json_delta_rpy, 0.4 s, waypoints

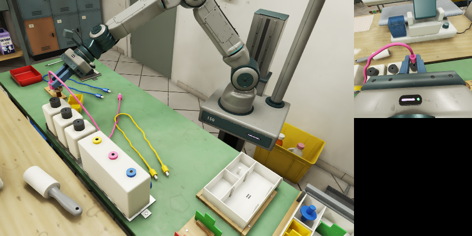R 593 -498 1057, 81 -26 -53, -30 -95 1, 17. Camera 1013 182 1502, -70 -35 -62, -51 86 9

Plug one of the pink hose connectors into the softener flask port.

{"arm": {"position": {"x": 0.2, "y": 0.9, "z": -3.3}, "rotation": {"roll": -0.1, "pitch": 0.0, "yaw": 0.1}, "grip": 0.00}}
